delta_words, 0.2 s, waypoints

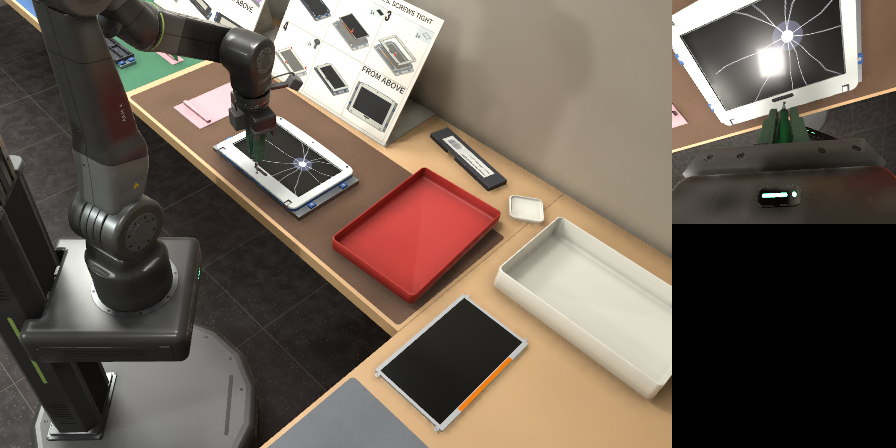R -119 816 978, 1 100 1, 51 0 -86, 17. Base. Camera 900, 4 72 69, 100 -5 0

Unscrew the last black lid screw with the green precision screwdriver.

R left 1 cw 28 close 9 B500500500
